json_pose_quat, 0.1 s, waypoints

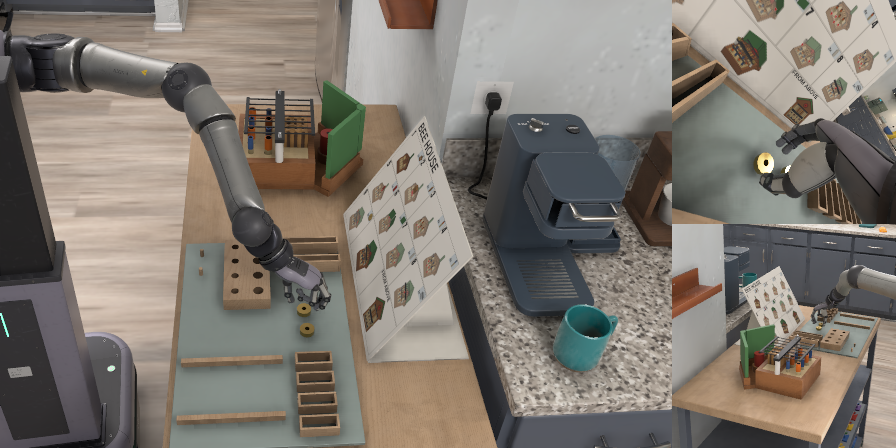R -331 -596 867, 0 0 -100, -37 -93 0, 38, tips 13 14 104, 20 65 105, 5 65 105, -8 34 55. Base. Camera -1289 -403 1897, 74 -19 -65, -19 -98 6
{"arm": {"position": [-0.331, -0.596, 0.867], "rotation": [0.000, -0.982, 0.189, 0.000], "gripper": 0.038, "thumb": [0.013, 0.014, 0.104], "index": [0.020, 0.065, 0.105], "middle": [0.005, 0.065, 0.105], "ring": [-0.008, 0.034, 0.055]}, "base": [0.000, 0.000, 0.000]}

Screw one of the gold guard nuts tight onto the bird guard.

{"arm": {"position": [-0.330, -0.595, 0.865], "rotation": [0.001, -0.983, 0.184, 0.003], "index": [0.019, 0.065, 0.105]}, "base": [0.000, -0.001, 0.001]}
